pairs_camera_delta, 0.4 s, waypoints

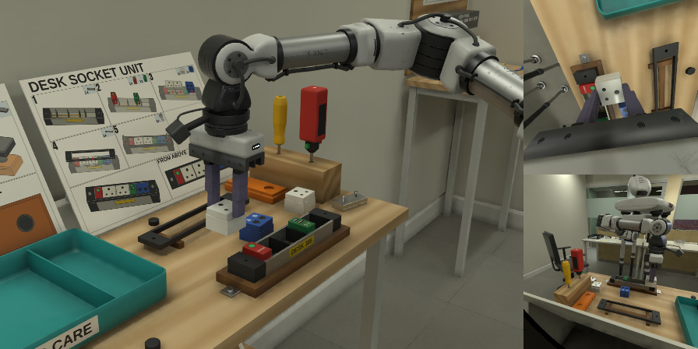R -55 46 926, -2 93 36, -80 -23 56, 40. Base. Camera 1281, 1 -94 -35

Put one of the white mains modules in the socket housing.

position x=+69 y=+14 z=+7 rotation rx=-0.2 ry=+1.4 rz=+0.0 grip=-9 | base forward=+0 left=+0 turn_left=+0.0
